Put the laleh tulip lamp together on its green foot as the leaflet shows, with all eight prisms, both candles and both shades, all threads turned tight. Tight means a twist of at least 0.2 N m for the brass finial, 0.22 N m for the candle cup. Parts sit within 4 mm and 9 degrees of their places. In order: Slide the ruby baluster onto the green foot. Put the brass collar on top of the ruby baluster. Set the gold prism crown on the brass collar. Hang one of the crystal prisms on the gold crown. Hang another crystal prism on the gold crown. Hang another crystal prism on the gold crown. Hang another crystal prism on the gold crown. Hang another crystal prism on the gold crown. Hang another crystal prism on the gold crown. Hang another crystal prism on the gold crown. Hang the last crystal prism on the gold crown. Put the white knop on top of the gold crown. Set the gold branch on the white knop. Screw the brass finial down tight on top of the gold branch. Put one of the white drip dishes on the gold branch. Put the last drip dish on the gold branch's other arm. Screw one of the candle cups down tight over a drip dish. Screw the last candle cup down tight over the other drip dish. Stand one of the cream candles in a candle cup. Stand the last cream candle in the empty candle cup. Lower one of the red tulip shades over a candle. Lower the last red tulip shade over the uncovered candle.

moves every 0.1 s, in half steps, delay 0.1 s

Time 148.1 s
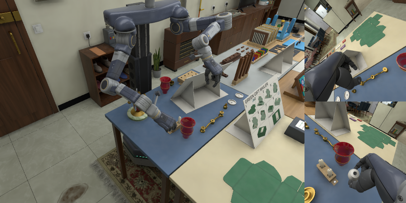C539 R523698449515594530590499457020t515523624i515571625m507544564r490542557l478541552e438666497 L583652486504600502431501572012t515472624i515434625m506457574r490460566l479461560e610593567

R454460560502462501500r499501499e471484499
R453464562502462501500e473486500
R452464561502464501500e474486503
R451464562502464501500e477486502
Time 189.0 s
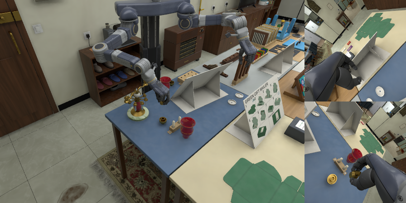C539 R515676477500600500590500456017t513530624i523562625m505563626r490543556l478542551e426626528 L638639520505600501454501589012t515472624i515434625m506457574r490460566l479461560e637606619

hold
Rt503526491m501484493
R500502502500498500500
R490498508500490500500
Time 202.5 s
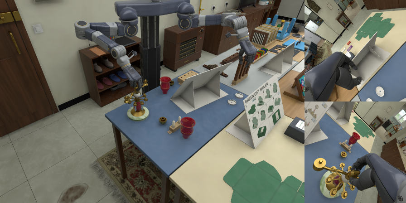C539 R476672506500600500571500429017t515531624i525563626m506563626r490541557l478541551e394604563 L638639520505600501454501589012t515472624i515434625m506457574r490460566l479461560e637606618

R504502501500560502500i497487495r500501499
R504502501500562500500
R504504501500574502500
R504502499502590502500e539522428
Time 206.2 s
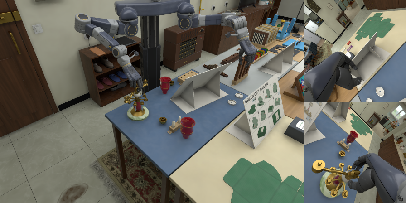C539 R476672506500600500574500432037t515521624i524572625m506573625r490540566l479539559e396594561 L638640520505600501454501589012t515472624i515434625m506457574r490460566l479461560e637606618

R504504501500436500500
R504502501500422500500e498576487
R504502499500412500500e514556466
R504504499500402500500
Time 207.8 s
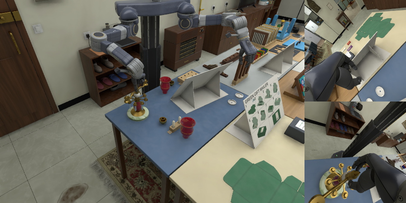C539 R476672506500600500501500600037t515521624i524572625m506573625r490540566l479539559e425609527 L638639520505600501454501589012t515472624i515434625m506457574r490460566l479461560e637606619

hold
hold
Re491512504
Re489528506 Le499490496
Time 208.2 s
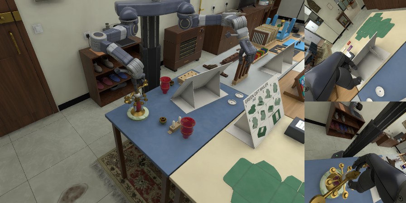C539 R476672506500600500501500600037t515521624i524572625m506573625r490540566l479539559e426609527 L638639520505600501454501589012t515472624i515434625m506457574r490460566l479461560e637606619

Rt500509500i499491500m500492500
Rt500512500i499488500m500488500e491508506
R504502499t500512500i500487500m500488500
R504502499500502500500t500502499i500499499m500500499
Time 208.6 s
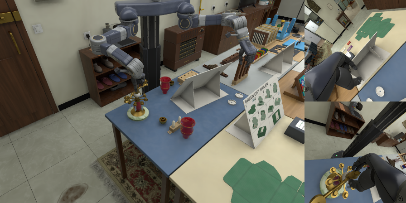C539 R476672506500600500501500600024t515527625i524565626m506566625r490540566l479539559e425614527 L638639520505600501454501589012t515472624i515434625m506457574r490460566l479461560e637606619

R504504499500526500500t501511496i499497498m500499498r500500498l500500499
R504504499500566500500t502520492i498493496m500494496r500500497l500500497e452504532
R502502498500596500500t502524491i498489496m499491496l501500497
R502502500500604500500r500500497e421508565
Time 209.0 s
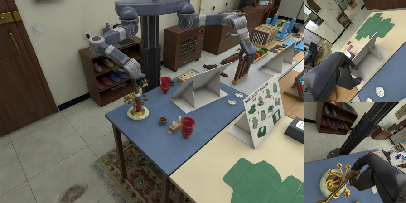C539 R476672506500600500525500597020t515529624i524563625m506564624r490540565l478540558e421616530 L638640519505600501454501589012t515472624i515434625m506457574r490460566l479461560e637606619

R502502500500604500500t503523492i498487496m499490496r500500497l501501498
R504502501500606500500l500500498e424498582
R504502501500606500500r500500497l500500498
R504502499500604500500i498488496r500500497l500500498e440486587
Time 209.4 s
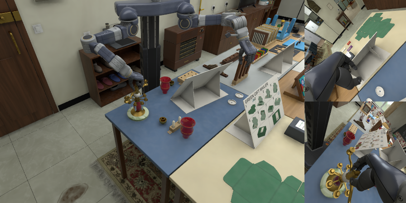C539 R476673506499600500587500549018t514530624i524563625m505563624r490540561l479540555e405618545 L638639520505600501454501589012t515472624i515434625m506457574r490460566l479461560e637606619

R504502499500602498500e448468584
R504502499498594500500r500501497l500501498
R504502499498586500500e479436549
R504502499500572500500
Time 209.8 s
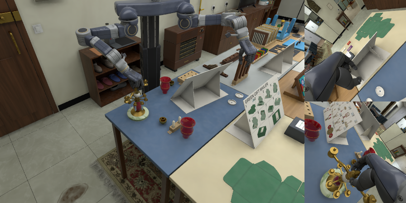C539 R476673506500600500597500475018t514530624i523563625m505563624r491540558l479540553e395612560 L638639520505600501454501589012t515472624i515434625m506457574r490460566l479461560e637606619

R503502496500558500500r499501499l500501499
R503502496500552500500e509422508
R504502499500552500500
R504502499500554500500r500502499
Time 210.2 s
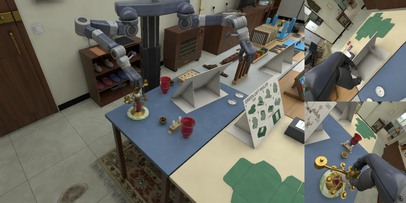C539 R476672506500600500575500434018t515530624i523563625m505563624r490542557l478542551e396596562 L638639520505600501454501589012t515472624i515434625m506457574r490460566l479461560e637606618

R504502499500556498500
R504502499500556500500
R504502499500562500500e509524475
R504502499500578500500
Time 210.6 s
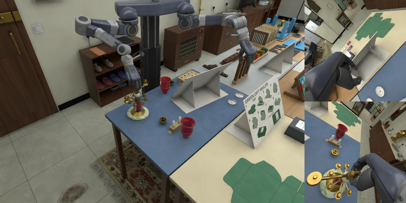C539 R476672506500600500542500409018t515530624i523563625m505563624r490543556l478542551e397597558 L638639520505600501454501589012t515472624i515434625m506457574r490460566l479461560e637606618

R503502496502594500500e544524427
R503502496502602500500
R503502496500606502500e581528411
R502502498502608502500e585518422
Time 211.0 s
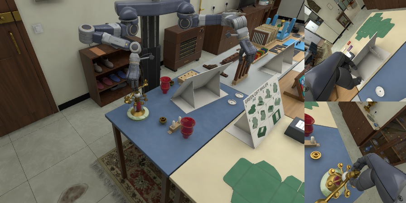C539 R476672506501600500476501403018t515530624i523563625m505563624r490543556l478542551e407605542 L638639520505600501454501589012t515472624i515434625m506457574r490460566l479461560e637605618

R502504498504606503500e585476436
R502504498504606503500e582436452
R502502498502596502500e570428470
R502502498502558502500e534452490
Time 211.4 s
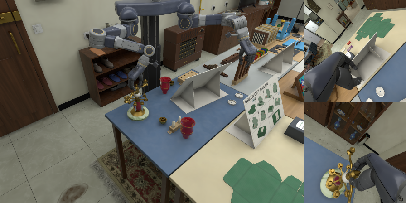C539 R476673506501600500414501450018t514530624i523562625m505563624r490543556l478542551e427603526 L638639519505600501454501589012t515472624i515434625m506457574r490460566l479461560e637605618

R502502498502520500500
Rt504520494i499490497m500492497
Rt504516496i499492498m501493498
Rt502511497i499494498m500495498
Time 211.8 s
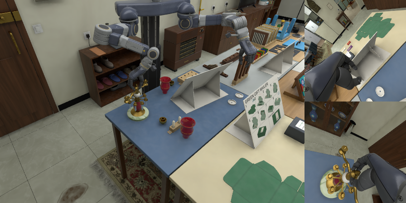C539 R476673506500600500404500473018t514530624i524563625m505563624r490543556l478542551e433598524 L638639520505600501454501589012t515472624i515434625m506457574r490460566l479461560e637606618

R502502498t500504499i499498499m500499499e493482507
Rt499500500i500501500m499501500e497472508
Rt500498500i500502500m500502500
R502502498500490500500t500497500i500503500m500503500e492470511
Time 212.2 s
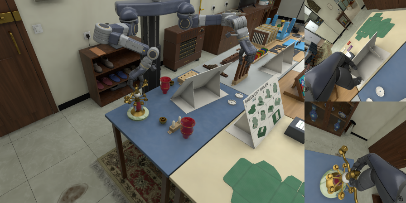C539 R476673506500600500404500473020t515528624i524563625m506564624r490543556l478542551e434596525 L638639520505600501454501589012t515472624i515434625m506457574r490460566l479461560e637606619

R502504498500450500500t500496499i500505500m500505500e472470521
R502504500500412500500t500495500i500506500m500506500r500499502l500500503e435496535
R502502500500398500500i500505500r500498506l500499504e404522550
R502502498500396500500m501503501r500498504l501498506e393522566
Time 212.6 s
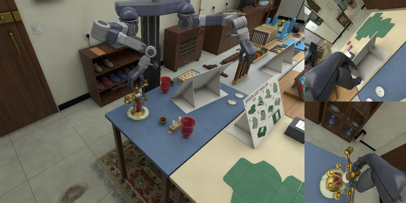C539 R476673506500600500419501441030t514524624i524569625m505569624r490543556l478542552e428594528 L638640520505600501454501589012t515472624i515434625m506457574r490460566l479461560e637606618

R502502498498398500500t501499500i500502500r500498506l500499503
R504502499498398500500r500499505e398500602
R504502499500398500500l500500502
R504502499500402500500
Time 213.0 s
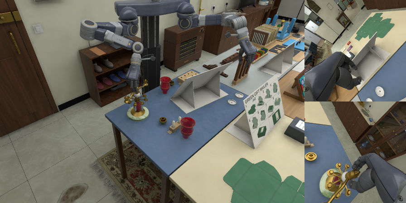C539 R476673506500600501485501401035t515522624i524572625m506572625r490540563l478540556e408597543 L638639520505600501454501589012t515472624i515434625m506457574r490460566l479461560e637606619

R504502499498418498500r500500501
R505502497498438498500r500500501e473474560
R503502496500448498500l501499501e484476544
R503504496500448498500e485488536
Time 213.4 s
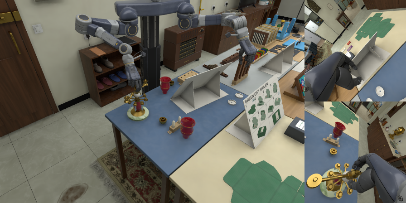C539 R476673506499600500546500411036t515522624i524572625m506572625r490540566l478540558e398593558 L638639520505600501454501589012t515472624i515434625m506457574r490460566l479461560e637606618

R503504496500448498500e484502530
R503502496500448500500e482536523
R505502497498448500500e473576526
R504504501500446500500
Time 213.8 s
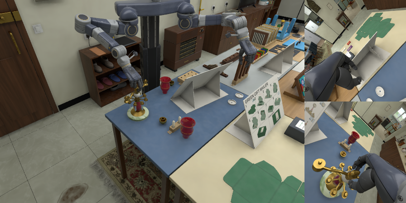C539 R476672506500600500576500435036t515522624i524572625m506572625r490540566l479539559e396596562 L638640520505600501454501589012t515472624i515434625m506457574r490460566l479461560e637606618

R502504500500432500500
R504502499500418500500
R506504499500408500500
R504504499500400502500e538526436
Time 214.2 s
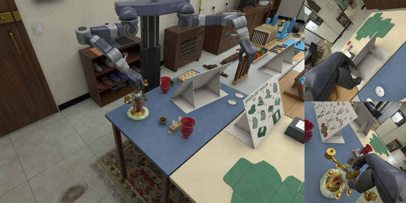C539 R476672506500600500598500481036t515522624i524572625m506572625r490540566l479539559e395614560 L638639520505600501454501589012t515472624i515434625m506457574r490460566l479461560e637606618

R502504498500396502500
R504502499500394500500e557496423
R504504499500394502500
R503502496499394504500e567482431
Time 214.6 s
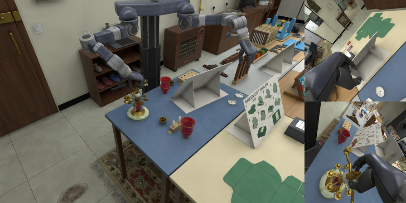C539 R476673506501600500583499555036t515522624i524572625m506572625r490540566l479539559e406618544 L638640520505600501454501589012t515472624i515434625m506457574r490460566l479461560e637606618

R502502498500394502500e568474439
R500504498500394502500e569444443
R501504496499418504500e556432461
R503502496499462504500
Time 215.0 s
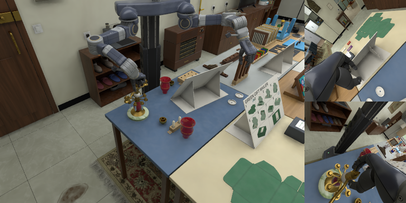C539 R476673506502600500518499598036t515522624i524572625m506572625r490540566l479539559e422613529 L638639520505600501454501589012t515472624i515434625m506457574r490460566l479461560e637605619

hold
hold
hold
hold
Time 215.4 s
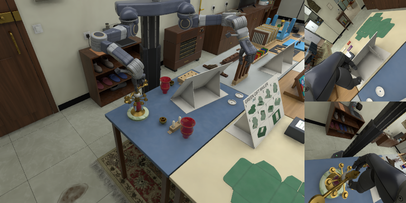C539 R476672506500600500501500600036t515522624i524572625m506572625r490540566l479539559e426609527 L638639520505600501454501589012t515472624i515434625m506457574r490460566l479461560e637606619

hold
Re491506504
Re489518506
Rt500502500i500499500m500497500e489526506 Le499494496
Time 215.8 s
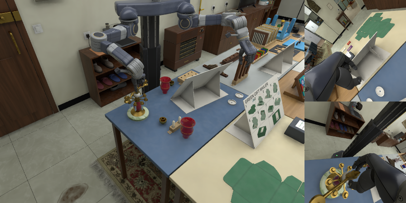C539 R476673506500600500501500600036t515522624i524572625m506572625r490540566l479539559e426610527 L638639520505600501454501589012t515472624i515434625m506457574r490460566l479461560e637605619

Rt500510500i500490500m500489500e488524508
R502500498t500511500i500489500m500488500
Rt500511500i500489500m500489499
R502502498500504500500t500501500i500501500m500498499
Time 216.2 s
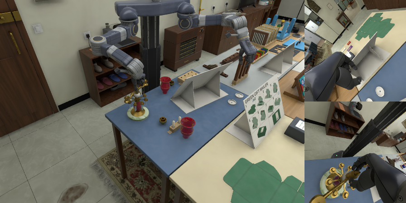C539 R476672506500600500502500600022t515528624i524565625m507564626r490540566l479539559e425615527 L638639520505600501454501589012t515472624i515434625m506457574r490460566l479461560e637606619

R502504498500536500500t501511496i499498498m499494496r500500498l500500499
R502504498500578500500t502517493i498495497m499491495r500500497l500500497
R500504498500600500500t502518494i498493498l501500497e427516556
R500502498500606500500t503519494i499491498m500492497r500500497
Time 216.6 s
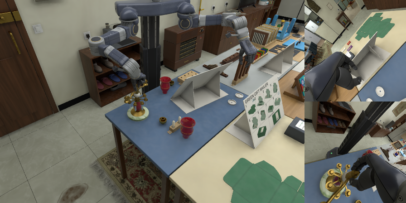C539 R476673506500600500531500595019t515529624i524564625m506562625r490540565l479539558e419617531 L638640520505600501454501589012t515472624i515434625m506457574r490460566l479461560e637606619

R502502500500606500500t503520493i499490497m500490496r500500497l501501498e423510578
R502502500500606500500t503522493i499489497l500500498e426498584
R502502500500606500500t504523492i498488496m500488495r500500497l500500498
R502502498500604500500r500500497l500500498e442486587
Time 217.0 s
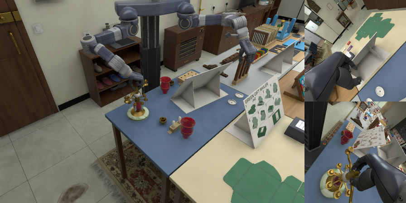C539 R476673506500600500585500553018t514530623i524564625m506562625r490540562l479540555e404620546 L638639520505600501454501589012t515472624i515434625m506457574r490460566l479461560e637606619

R502502498500600500500
R502502500498596500500r500501497l500501498e466452565
R502502500498586500500
R502502500500572500500
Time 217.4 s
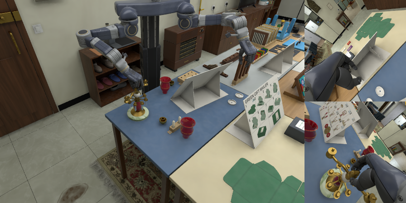C539 R476673506500600500595500469018t514530624i524563625m507562625r490540558l479540553e394615561 L638639520505600501454501589012t515472624i515434625m506457574r490460566l479461560e637606619

R502502498500562500500e502428511
R502504500500558502500r499501499l500501499
R504504501500558502500
R504504501502560500500e503494492
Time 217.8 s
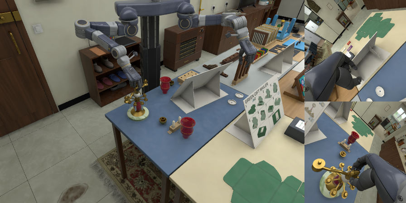C539 R475673506500600500569500427018t515530624i524564625m507562625r490541557l479541552e394602563 L638640520505600501454501589012t515472624i515434625m506457574r490460566l479461560e637606618

R504504501502562500500t505524491r500502499l500501500
R504504501500572500500
R504504499500588500500e533534439
R504502499502598502500
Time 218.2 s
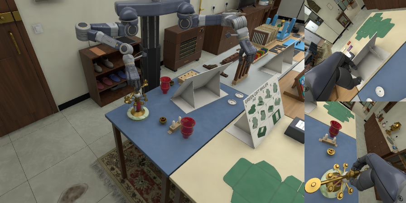C539 R475673506501600500526500404018t515530624i524564625m507562625r490543556l478542551e397606557 L638639520505600501454501589012t515472624i515434625m506457574r490460566l479461560e637606618

R504502499502604502500e574526406
R505504497502606502500e583514409
R504504499502606502500e589476421 Le499490496
R504504499502606502500e591440435
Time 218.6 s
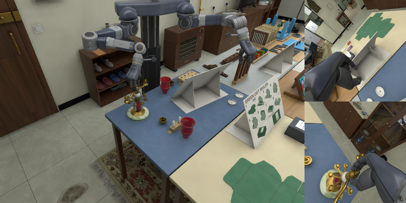C539 R475673506501600500452500412018t515530624i524563625m507562625r490543556l478542551e413613536 L638639520505600501454501589012t515472624i515434625m506457574r490460566l479461560e637606618

R502504498502606502500e583422454
R503502496502586502500e561434474
R503502496502544500500
hold
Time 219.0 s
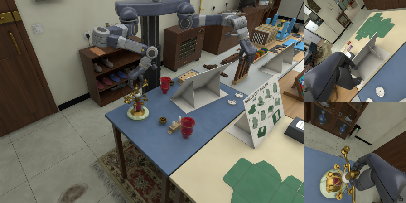C539 R476673506500600499405500468018t515530624i524563625m507562625r490543556l478542551e431601525 L638640520505600501454501589012t515472624i515434625m506457574r490460566l479461560e637606618

R502502498502502500500
hold
hold
Rt503514496i499493498m499494498e493476507
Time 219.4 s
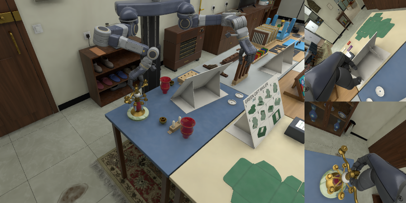C539 R476673506500600500404500474018t515530624i524563625m507562625r490543556l478542551e432600524 L638639520505600501454501589012t515472624i515434625m506457574r490460566l479461560e637606618

R503502496t500501500i500499500m500499500
R503502496500498500500t500499500i500501500m500501500e497472508
R502502498500490500500t500498500i500503500m501503500e496468509
R502504498500454500500t501497500i500504500m500504500e476464520
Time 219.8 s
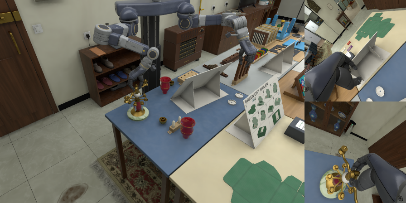C539 R476673506500600500404500473021t514528624i524564625m506563625r490543556l478542551e433597524 L638639520505600501454501589012t515472624i515434625m506457574r490460566l479461560e637606618

R502504498502416500500t501494500i500507500m500509500r500499502l500499501e441480534
R502502500502398500500t501493500m500508500r500498504l500498503e414506550
R502502500500396500500t500496500m500505500r500497505l501498506e395524566
R502502500498396500500r500499506l501499503e389516586
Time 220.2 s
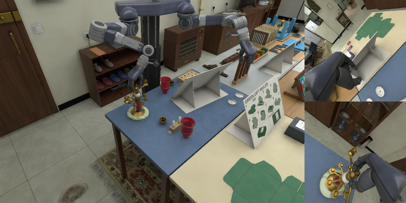C539 R476673506500600501431501427033t515522624i524570625m507571625r490542558l478541552e424595530 L638640520505600501454501589012t515472624i515434625m506457574r490460566l479461560e637606618

R504502499498396500500i499501500
R504502499500406500500r500500504l500500502e419470601
R504504499500416500500r500500502
R504504499500424500500r500500502e453478583
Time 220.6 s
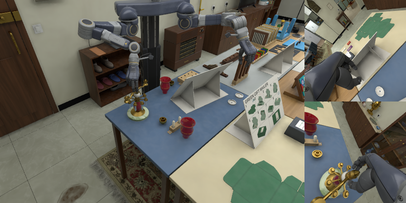C539 R475673506500600500500500400036t515521624i524572625m507572625r490541563l478540556e405596547 L638639520505600501454501589012t515472624i515434625m506457574r490460566l479461560e637606618

R504504499500436498500l500500502e466482567
R503502496500446498500r500500501e474486552
R501502496500448498500e485484540
R503504496500448498500l501499501e484496534
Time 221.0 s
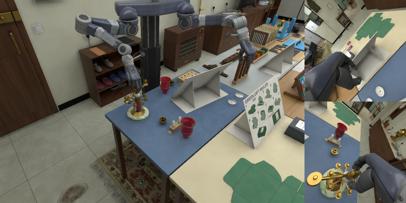C539 R476673506499600501549501413037t515521624i523572625m507572625r490541565l478540559e398594558 L638639520505600501454501589012t515472624i515434625m506457574r490460566l479461560e637606618

R503504496498450500500e483520527
R504502499498450500500e479554525
R504502499500448500500e475584524
R504504499500442500500
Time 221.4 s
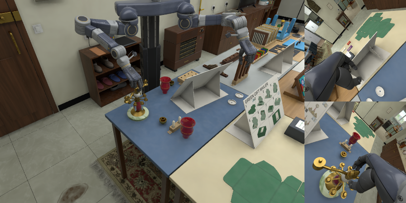C539 R475673506500600500578500438037t515521624i523572625m507572625r490541566l479539560e395599562 L638640520505600501454501589012t515472624i515434625m506457574r490460566l479461560e637606618

R502504500500430500500
R504504501500416500500
R506504499500406500500e530538446
R505504497500398502500
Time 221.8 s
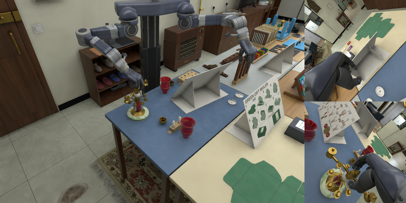C539 R475673506501600500599499486037t515521624i523572625m507572625r490540566l479539560e396616559 L638639520505600501454501589012t515472624i515434625m506457574r490460566l479461560e637606618

R505502497500394502500e553506422
R502502498500394502500e559492423
R502502498500394502500e564480426
R502504498500394502500
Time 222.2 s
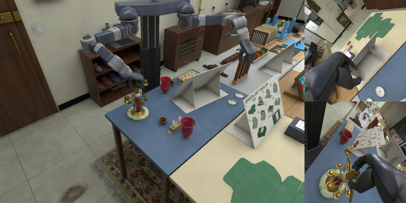C539 R476673506501600500580499560037t515521624i523572625m507572625r490540566l479539560e407619542 L638640519505600501454501589012t515472624i515434625m506457574r490460566l479461560e637606618

R502504498499394504500e570468439
R502504498499398504500e568432447 Le499490496
R501502496500432502500e546436468
R503500496500474502500
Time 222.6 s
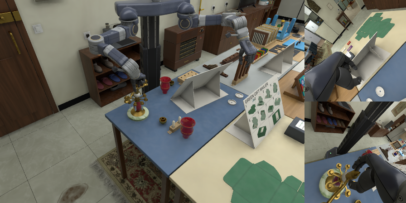C539 R476673506501600500513500599037t515521624i523572625m507572625r490540566l479539560e423612528 L638639520505600501454501589012t515472624i515434625m506457574r490460566l479461560e637606619

hold
R500504500
R500504498500500500500
hold
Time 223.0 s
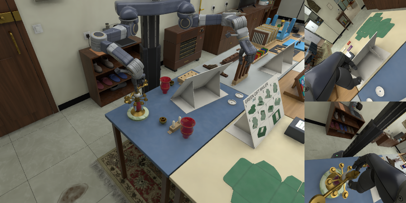C539 R476673506500600500501500600037t515521624i523572625m507572625r490540566l479539560e426609527 L638639520505600501454501589012t515472624i515434625m506457574r490460566l479461560e637605619

hold
Re493506503
Re489518506
Rm500499500e489526506 Le499494496
